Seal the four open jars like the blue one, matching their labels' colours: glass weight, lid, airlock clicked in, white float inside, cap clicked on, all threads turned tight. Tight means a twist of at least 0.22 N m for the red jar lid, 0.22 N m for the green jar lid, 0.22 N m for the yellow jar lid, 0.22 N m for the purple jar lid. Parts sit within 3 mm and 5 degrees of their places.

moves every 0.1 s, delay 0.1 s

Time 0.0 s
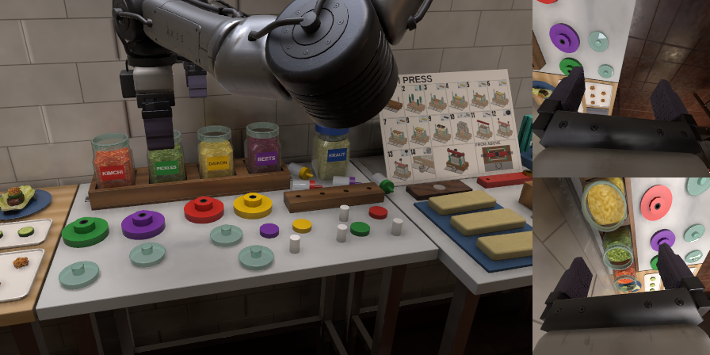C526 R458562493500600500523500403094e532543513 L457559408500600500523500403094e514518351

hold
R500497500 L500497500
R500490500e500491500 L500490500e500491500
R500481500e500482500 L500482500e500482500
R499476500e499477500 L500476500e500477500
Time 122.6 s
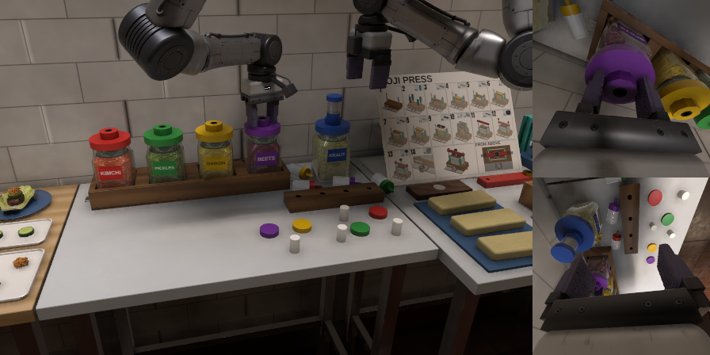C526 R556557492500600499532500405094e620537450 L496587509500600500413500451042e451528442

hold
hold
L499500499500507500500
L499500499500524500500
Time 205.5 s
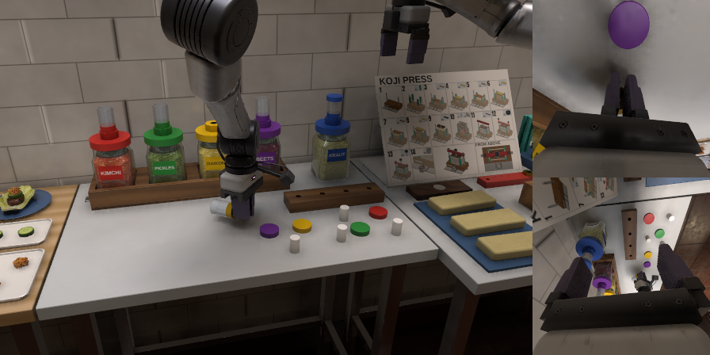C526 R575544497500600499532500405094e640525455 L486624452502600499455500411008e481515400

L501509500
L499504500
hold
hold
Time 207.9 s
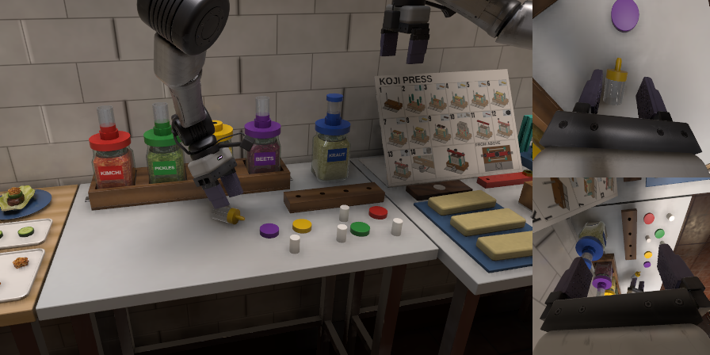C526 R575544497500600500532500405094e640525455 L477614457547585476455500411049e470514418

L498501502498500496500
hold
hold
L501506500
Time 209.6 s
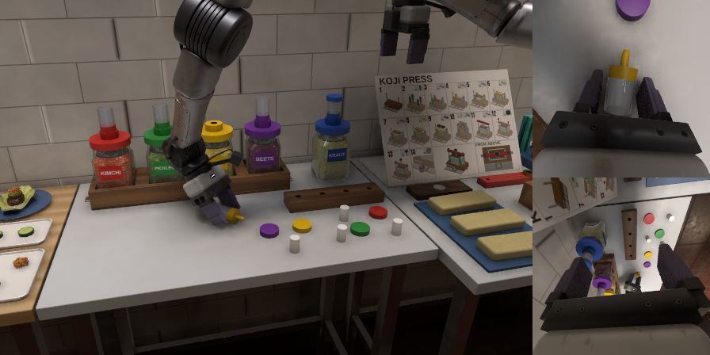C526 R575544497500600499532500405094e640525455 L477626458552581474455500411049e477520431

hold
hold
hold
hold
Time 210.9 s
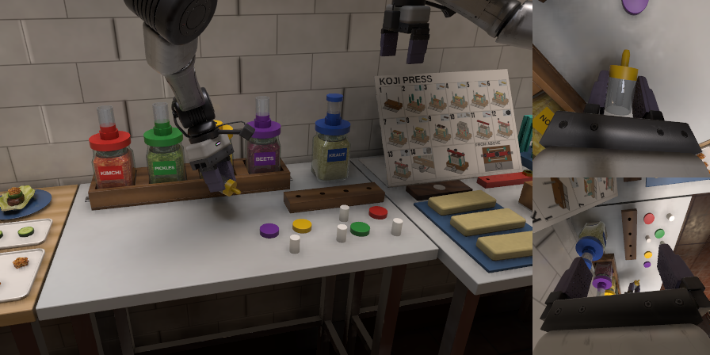C526 R575544497500600499532499405094e640525455 L474603463521597488454500411035e463505407

L491452533519500534500
L490451538520500536500
L489451544520501538500
L487452549520500539500
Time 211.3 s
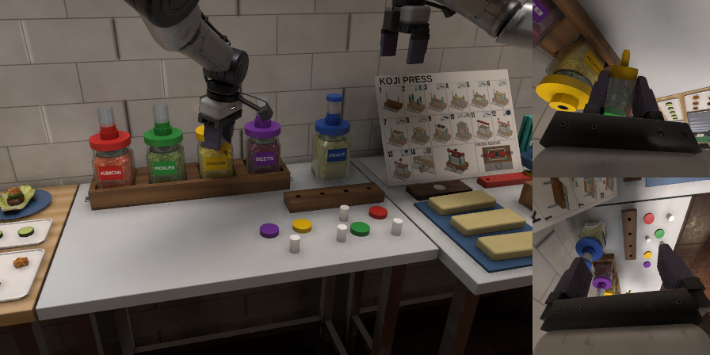C526 R575544497500600499532499405094e640525455 L470583478471594516452501412035e464502401

L487456556520500538500
L488466555518500535500
L491489542513500526500
L495507526508500516500e516519520
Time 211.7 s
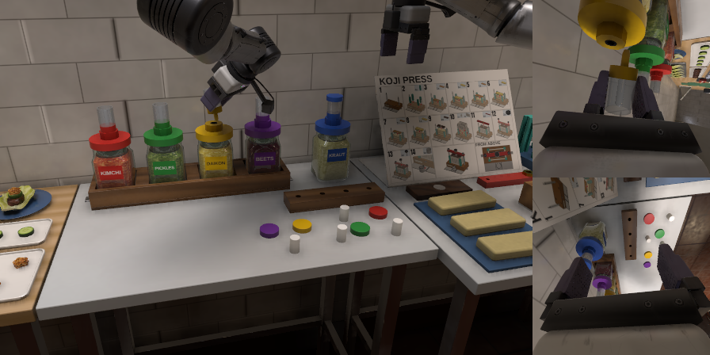C526 R575544497500600500532500405094e640525455 L465569499433564537452501412035e474513408

L497510511503500508500
hold
L500501500
L500500500500500500500
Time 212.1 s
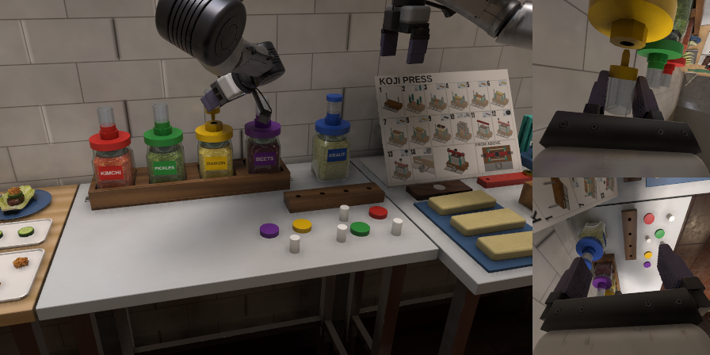C526 R575544497500600499532500405094e640525455 L465572502429558539452500412035e476516411

hold
L500501500
L501503500
L501505501499500499500
L501506500
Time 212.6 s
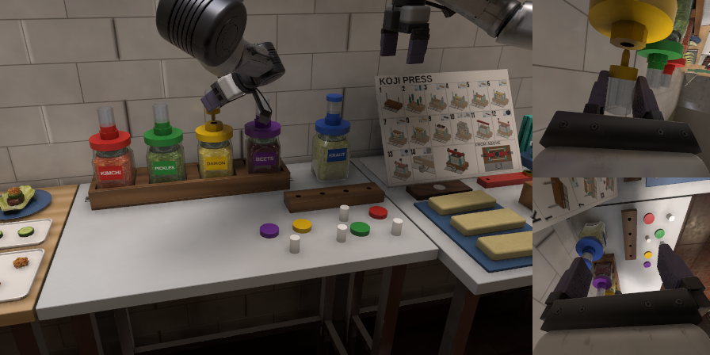C526 R575544497500600499532500405094e640525455 L465573502429558539452500412035e476516411

L500506500
hold
hold
hold
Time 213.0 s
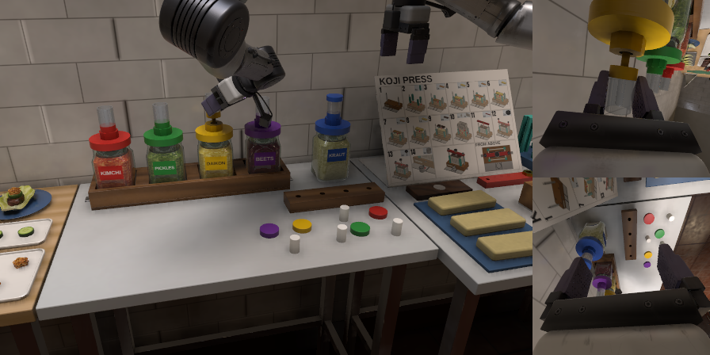C526 R575544497500600499532500405094e640525455 L465574502429559538452500412035e477517412

L500503500
L500507500
L500509500
L500510500
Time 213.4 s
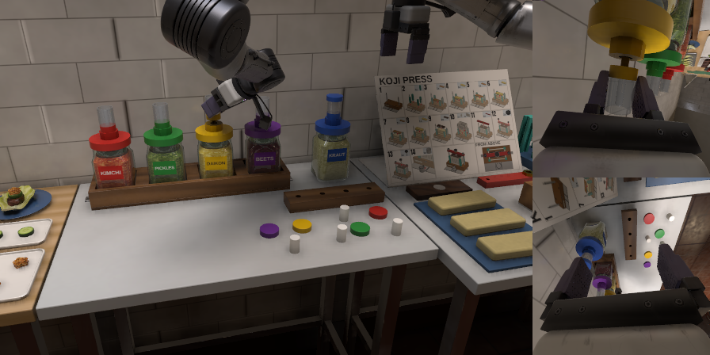C526 R575544497500600499532500405094e640525455 L465577502429559538452500412035e477517412

L500510500
L500509500
L501510499
L501512499
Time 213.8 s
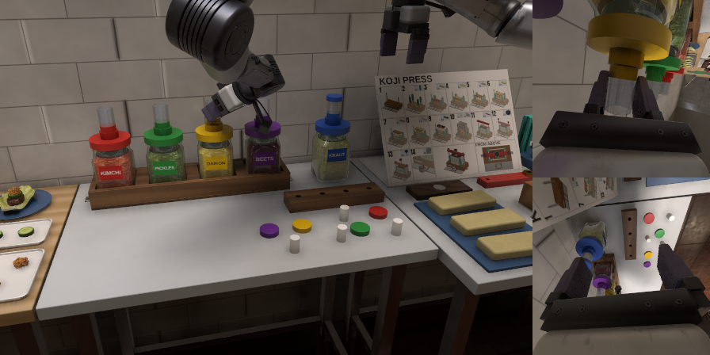C526 R575544497500600499532500405094e640525455 L465579502428558539452500412035e479518413

hold
hold
L500506500
L500502500
L500500500
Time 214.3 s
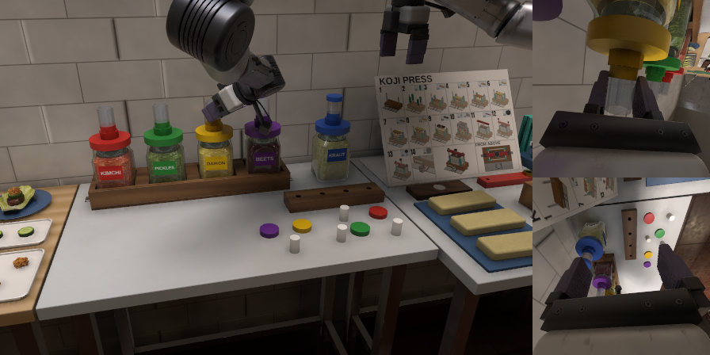C526 R575545497500600499532500405094e640525455 L465579502428558539452500412035e479518412

L500499500
hold
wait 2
L500500500500500500500
hold
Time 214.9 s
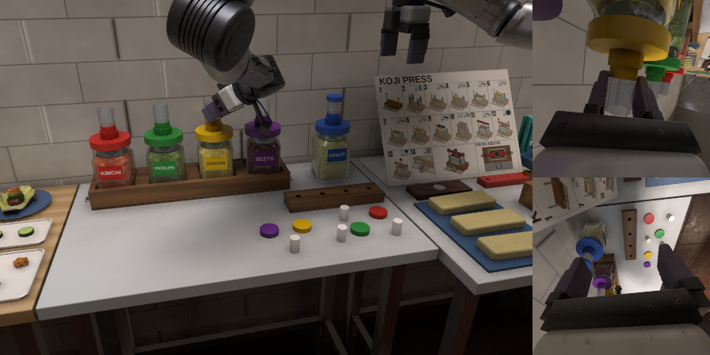C526 R575544497500600499532500405094e640525455 L465579502428558539452500412035e479518412

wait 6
L500500500500500500515
hold
hold
hold
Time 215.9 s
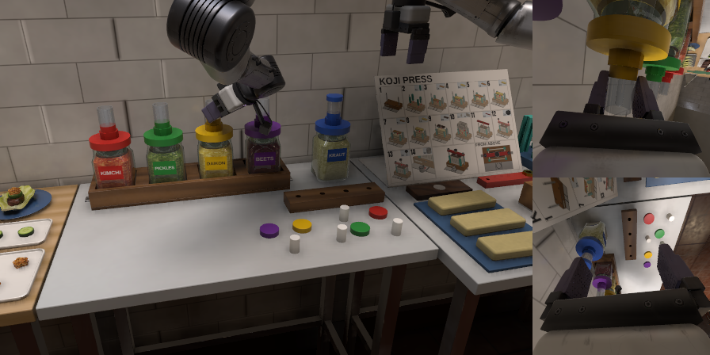C526 R575544497500600499532500405094e640525455 L465579502428558539452500412043e479518412

hold
hold
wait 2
L506493497500500499500
L512485494
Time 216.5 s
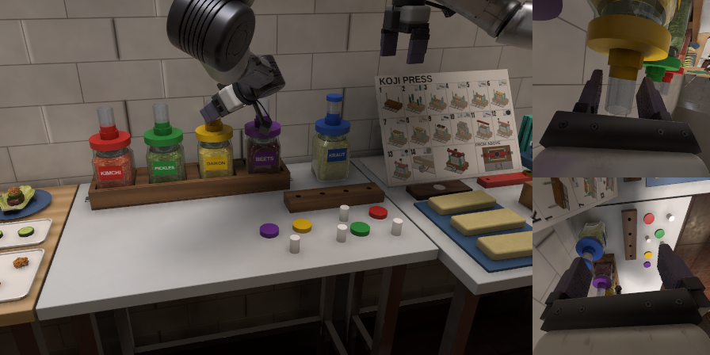C526 R575544497500600499532500405094e640525455 L465578502429558539452500412050e479518412

L516481491
L519481487499500499500
L525489473495502496500e499491479
L531500457491504493500e497486472
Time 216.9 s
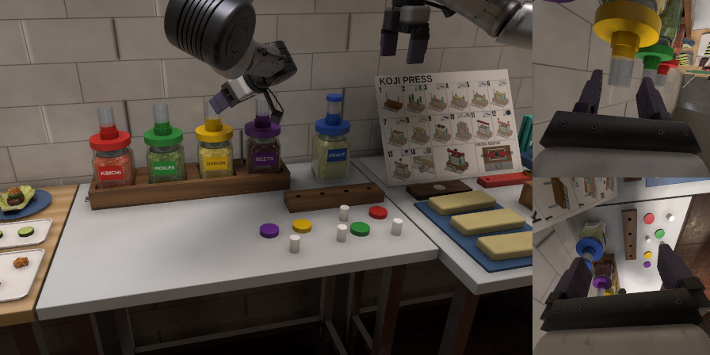C526 R575544497500600499532500405094e640525455 L474571495431562538451499413050e479516405

L534511446487506489500e495482468
L535517443485507487500e494481469
L534520442484508485500e492479473
L534523441483509483500e491479477
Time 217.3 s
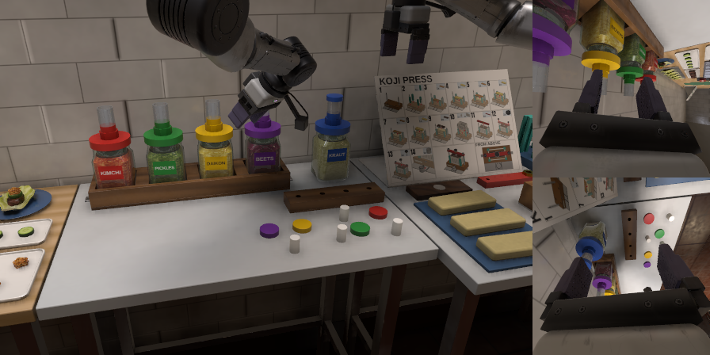C526 R575544497500600499532499405094e640525455 L488577472447580529442491419050e476508392

L533526442483510482500e491480481
L533528444484511482500e492483486
L533532445485511482500e494487490
L531536447486511482500
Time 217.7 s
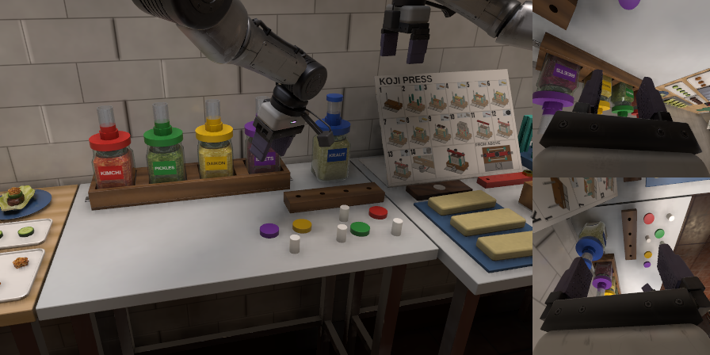C526 R575544497500600499532500405094e640525455 L502588447473595515427490432050e473500386

L528542452488510482500
L524546460490509484500
L516543474493507488500
L509534486495505492500
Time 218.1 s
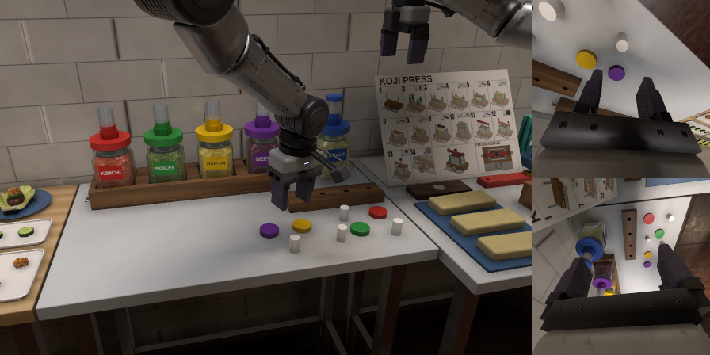C526 R575544497500600499532500405094e640525455 L512607430496600502418498443050e475503386

L503518495
L501506499
hold
hold
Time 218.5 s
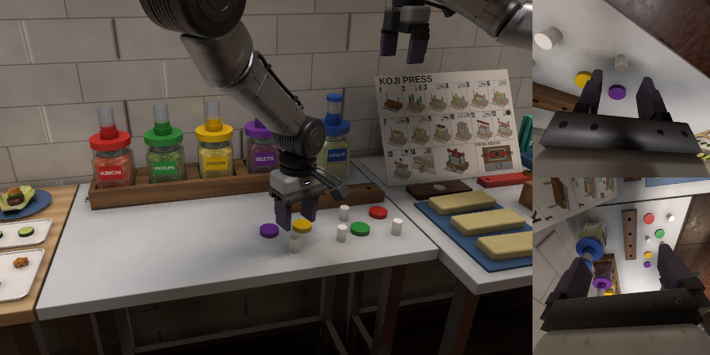C526 R575544497500600499532500405094e640525455 L513612429500600500417500445050e477505388

L499508500500500499482
L499516500
L500520501500500500500
L501519501e508511509
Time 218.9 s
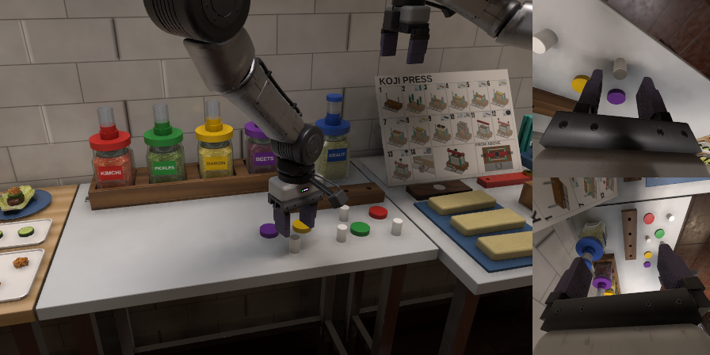C526 R575544497500600499532500405094e640525455 L513617429500600500417500445042e479508390

L501515500e505508508
L500510500
L500505500
L500502500
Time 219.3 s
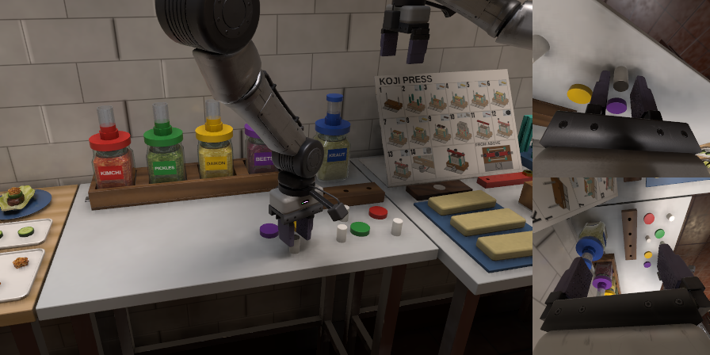C526 R575544497500600499532500405094e640525455 L513622429500600500416500445032e481510392

hold
hold
L500500499500500500485
hold
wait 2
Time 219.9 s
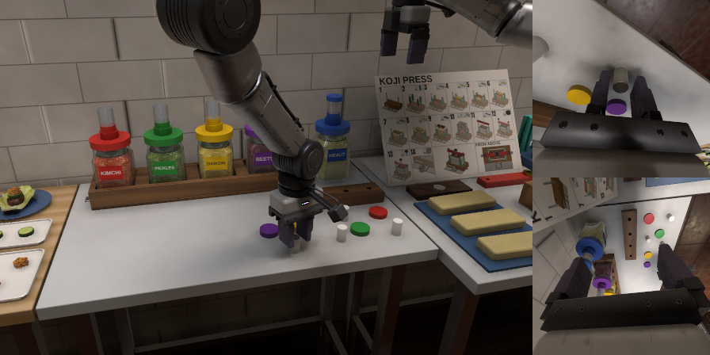C526 R575544497500600499532500405094e640525455 L513622429500600500416500445026e481510392

hold
hold
L500499500
L500492501
L499483501
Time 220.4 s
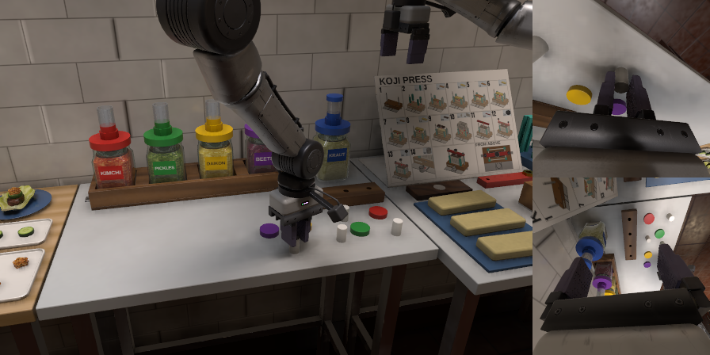C526 R575544497500600499532500405094e640525455 L513622429500600500416500445020e480510392

L492467504
L483455508
L471451515
L462455520
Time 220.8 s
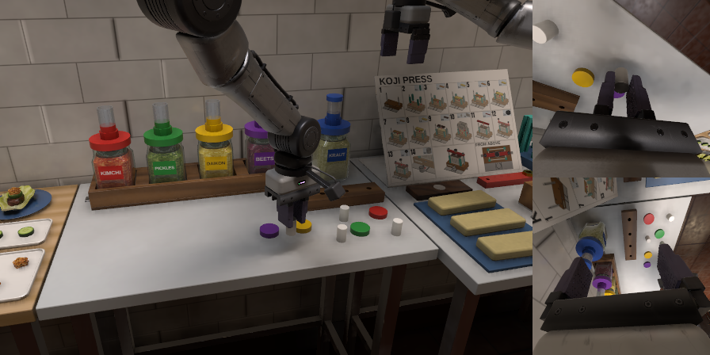C526 R575544497500600499532500405094e640525455 L509606431500600500417500445020e470500389

L456460524
L452463526
L450467527
L449470527
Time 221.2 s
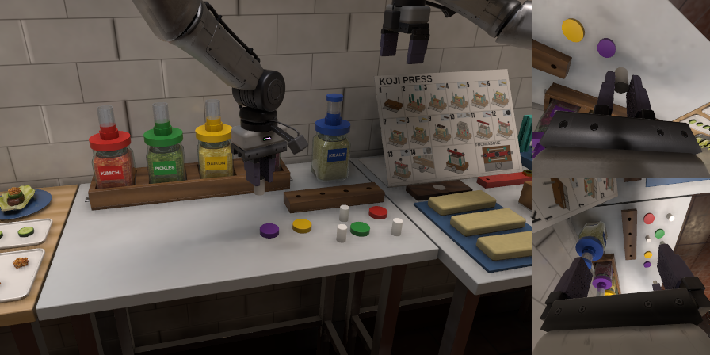C526 R575544497500600499532500405094e640525455 L490590441500600500416500445020e456486392

L448473528
L447474528
L446476528
L447478528
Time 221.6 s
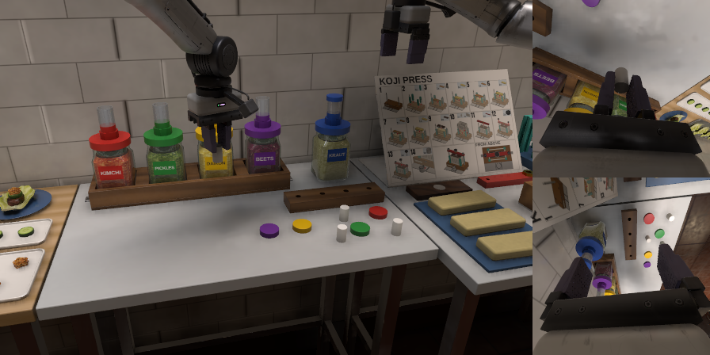C526 R575544497500600499532500405094e640525455 L468578453500600500416500445020e447476397

L446479529
L446480529
L445481529
L445482528
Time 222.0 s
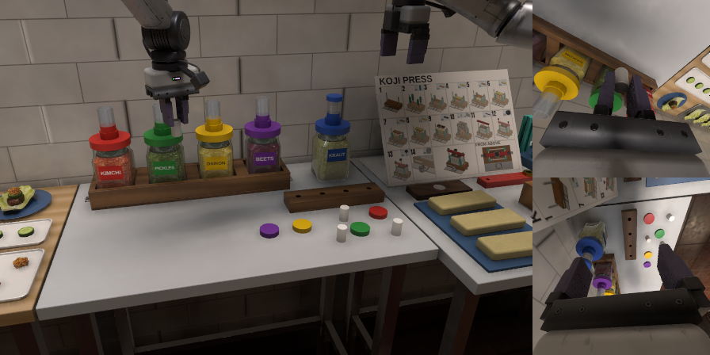C526 R575544497500600499532500405094e640525455 L445569466500600500416500445020e443472402

L445484529e494503520
L445485529
L444487530
L447490529
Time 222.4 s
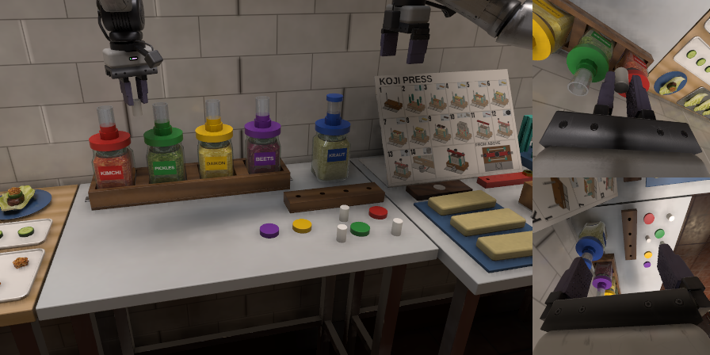C526 R575544497500600499532500405094e640525455 L422562478501600500417501445020e441475412

L457496524
L469502516
L484504507
hold
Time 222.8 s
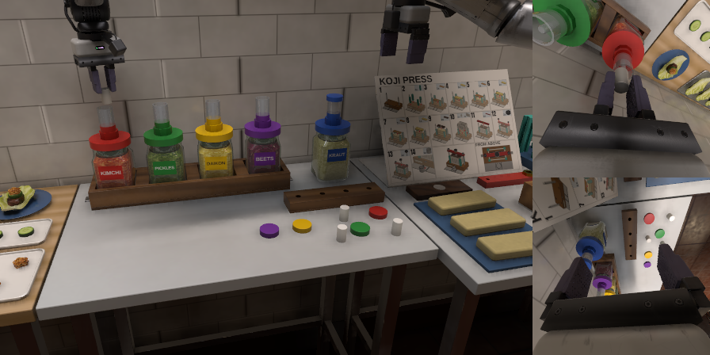C526 R575544497500600499532500405094e640525455 L405561487501600500417501445020e441480423

L500501500
hold
hold
hold
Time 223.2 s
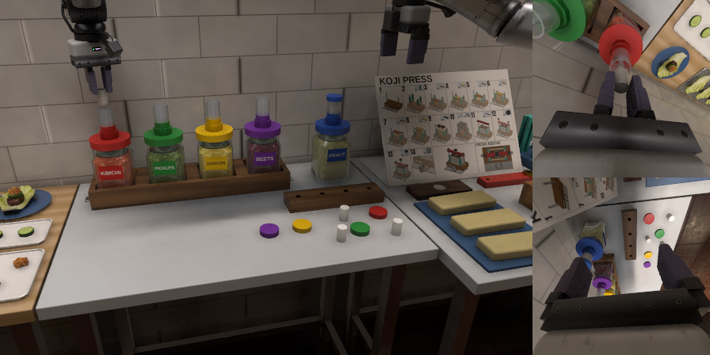C526 R575544497500600499532500405094e640525455 L405561487500600500417500445020e441481423

L501512499501500501500
L501523499502500501500
L502524499
L501515500501500501500
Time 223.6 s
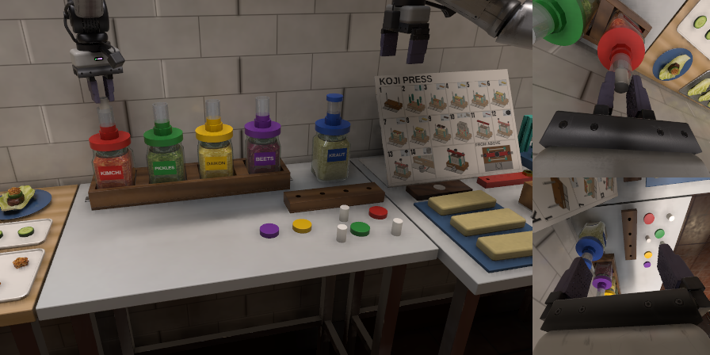C526 R575544497500600499532500405094e640525455 L405568487500600502417501445020e443484424

L500507500
hold
hold
L500500500500500500512
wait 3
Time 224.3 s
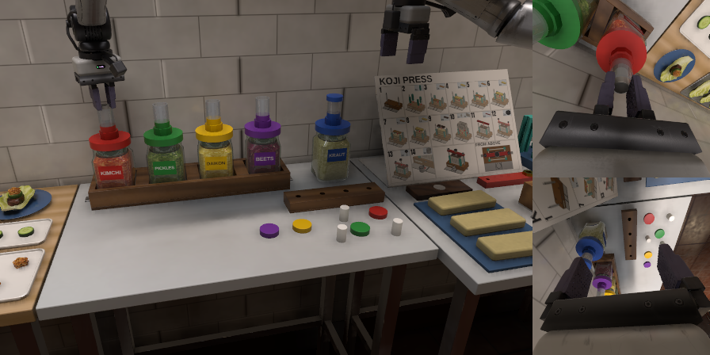C526 R575544497500600499532500405094e640525455 L405570487499600502416500445020e443485425

hold
hold
hold
hold
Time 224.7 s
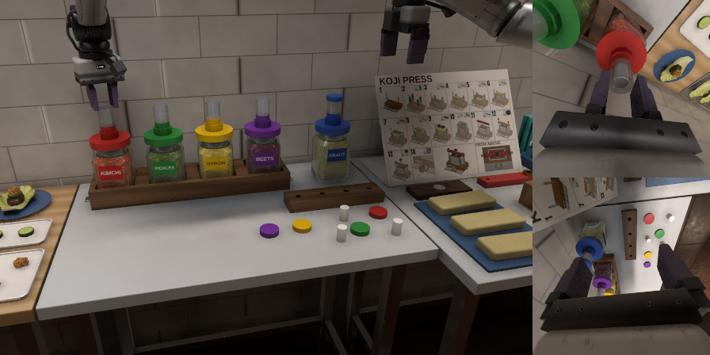C526 R575544497500600499532500405094e640525455 L405570487499600502416500445032e443485425

hold
L500495500
L504489499
L521489492
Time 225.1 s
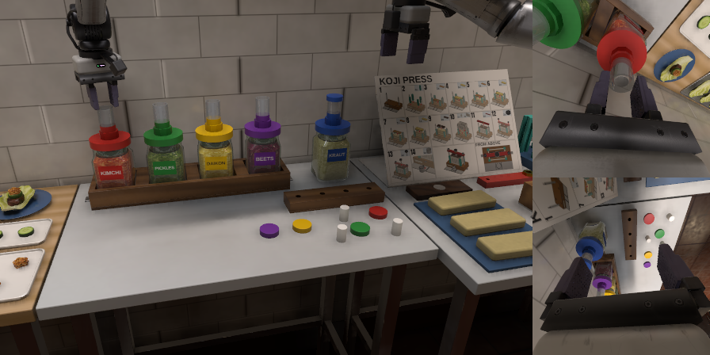C526 R575544497500600499532500405094e640525455 L406568487499600502416500445032e443484423

L542493484500501500500
L557499479500502500500
L561502479500502500500
L562504479500502499500
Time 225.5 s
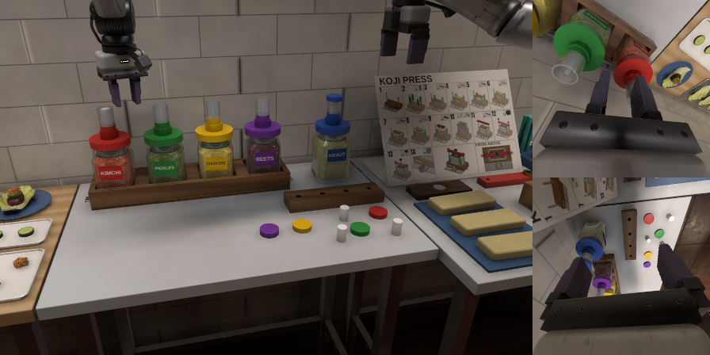C526 R575544497500600499532499405094e640525455 L427567479498600502415499447032e443478410

L562506479500502499500
L562507478499502499500
L562508478499502499500
L561509478500502499500
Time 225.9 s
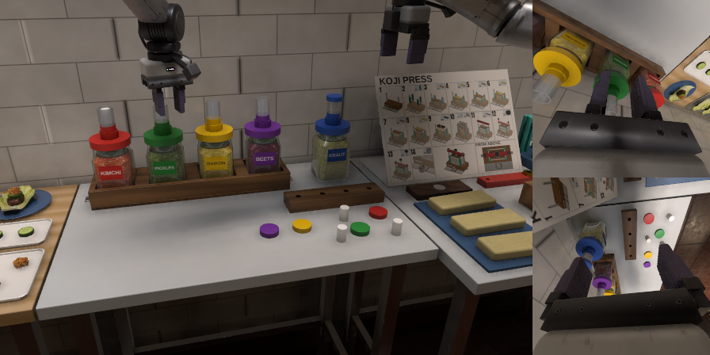C526 R575544497500600499532499405094e640525455 L453569470499600501414499449032e445476403

L561511479500502499500e507509492
L561512479500503499500
L560512480500503500500
L560514478499502500500
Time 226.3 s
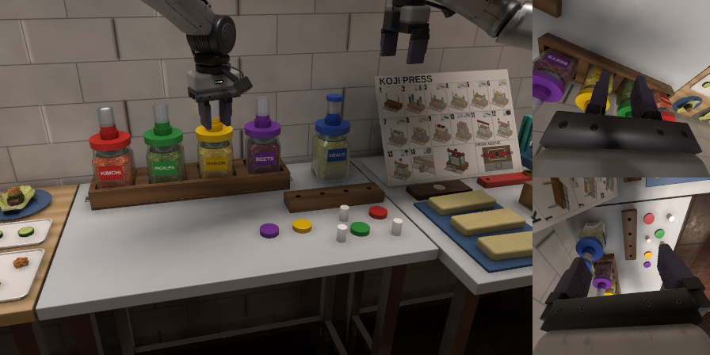C526 R575544497500600499532500405094e640525455 L478574461499600501412500453032e449482400

L560516479499502500500
L559517479500503499500
L558519479500503499500
L557521479499502500500
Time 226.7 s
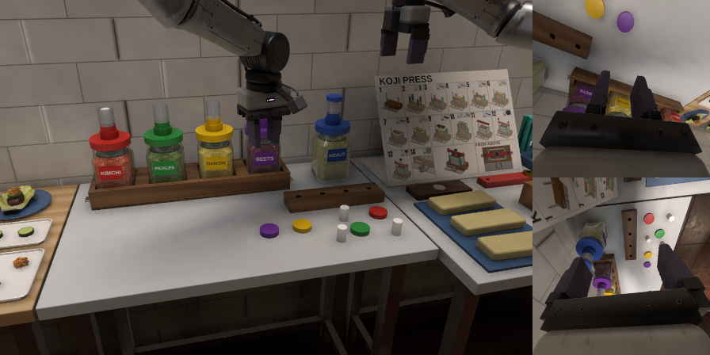C526 R575544497500600499532500405094e640525455 L503581452500600501410500456032e459494396

L557524480499502500500
L555528481500502500500
L552532482500502500500e537529498
L547539483500502499500
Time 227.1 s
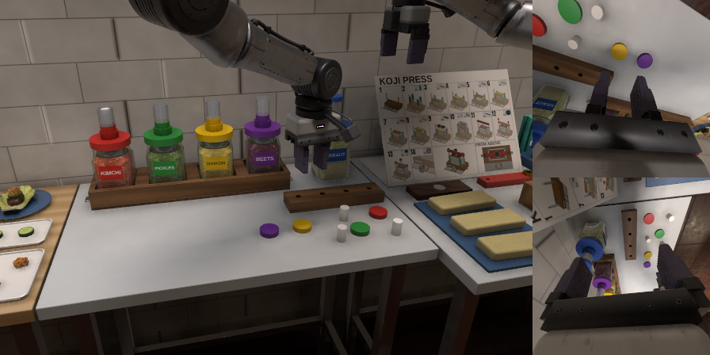C526 R575544497500600499532499405094e640525455 L527593443499600500409500458032e475508393

L538544487500502499500
L525541490
L513533495
L503518499
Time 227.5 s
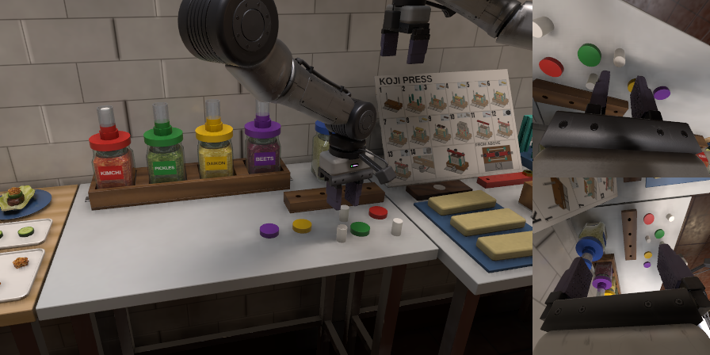C526 R575544497500600499532500405094e640525455 L539610439500600500408500460032e488516395

hold
L499500500
hold
L500501500
L500508500
